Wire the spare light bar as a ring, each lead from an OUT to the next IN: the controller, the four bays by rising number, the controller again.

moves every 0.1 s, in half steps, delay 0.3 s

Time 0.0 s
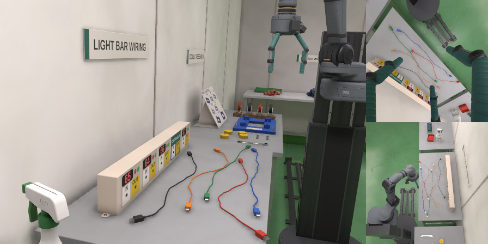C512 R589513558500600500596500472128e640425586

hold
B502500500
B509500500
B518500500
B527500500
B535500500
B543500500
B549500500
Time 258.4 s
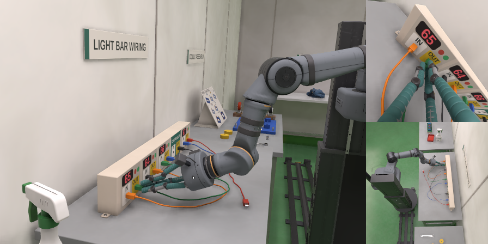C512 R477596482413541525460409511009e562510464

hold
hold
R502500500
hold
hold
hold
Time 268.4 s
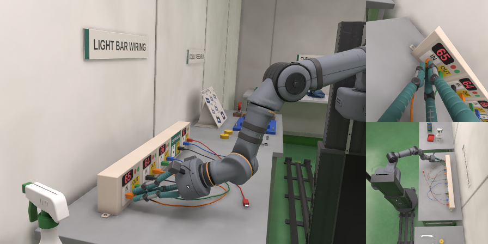C512 R473595467412540525461409511009e563513454

R504502499
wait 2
R502502500500500500513
R500498500
R502486500
R505472503
R510466512
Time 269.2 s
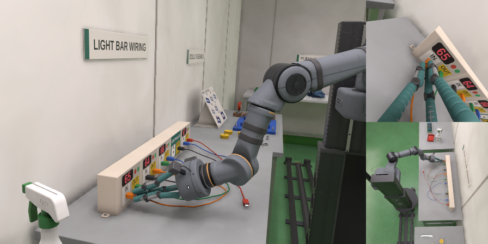C512 R473596467412540525461408511011e563513454

R515468526
R521478553
R528488578
R533494598
R534496604e490480581
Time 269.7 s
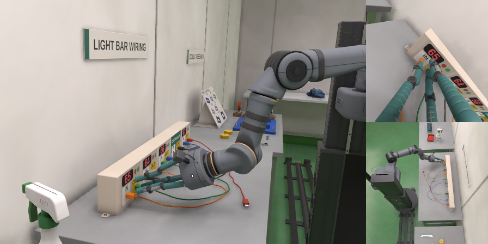C512 R475589470412540525461408511022e564505455

R531498608
R527504609
R526508603
R522510592
R514520569
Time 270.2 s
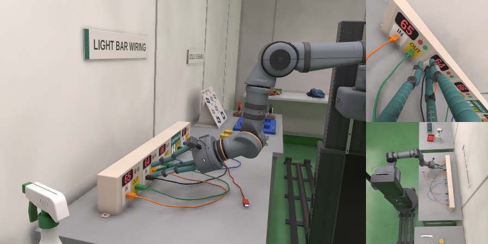C512 R484587498412540525461408511022e562500475

R506530544
R497530519
R497526505
R498516500
R498506500
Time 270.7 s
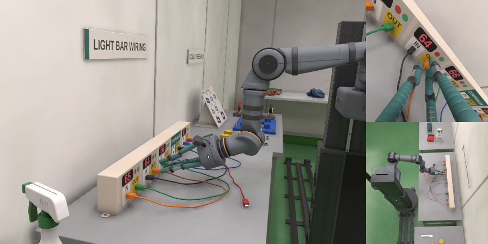C512 R489592517412540525461408511022e562504494

R500502500500500498500
hold
R500500500
R500500500500500500478
hold
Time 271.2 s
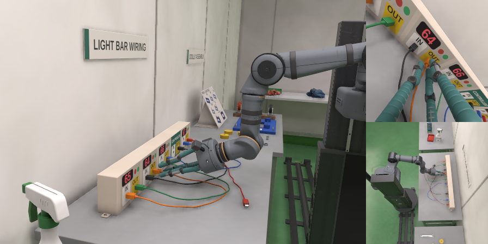C512 R488595517412540525461409511022e562507495

hold
hold
hold
hold
hold
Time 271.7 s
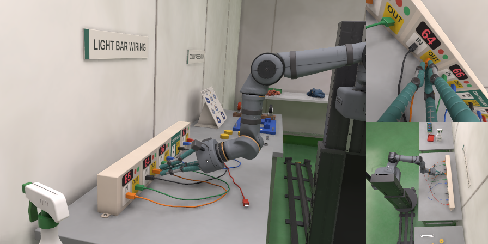C512 R488595517412541525461409511008e562507495

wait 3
R492498503
R485498505
R477496508
R473496511
R471494509
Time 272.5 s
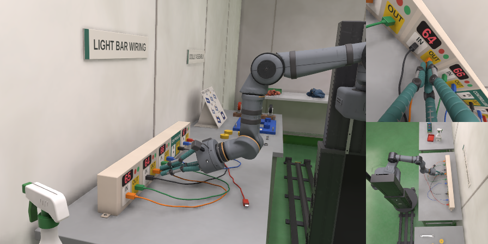C512 R488596517412541525460409511006e562507495

R469494509
R469494509
hold
R479494508
R487494504
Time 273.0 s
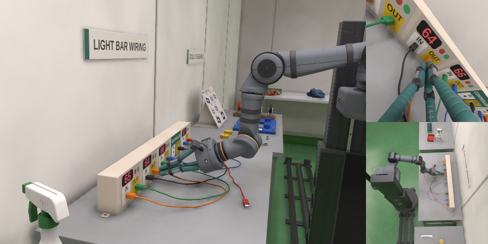C512 R487596517413543525459410511007e561507495

R490494504
R494494503
hold
hold
R498498500
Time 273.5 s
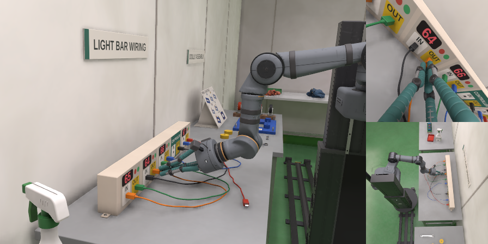C512 R487596517413542525460409511007e562507495

R502500500
hold
R504502499
hold
hold
R504502499500502500513
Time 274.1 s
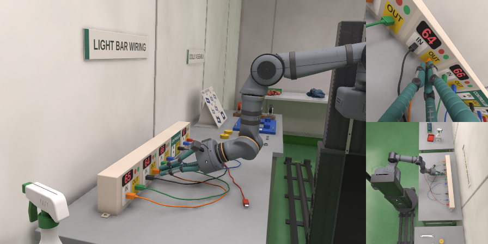C512 R488596517412541525461409511006e562508495

hold
R504502499500500498500
R502500500
hold
hold
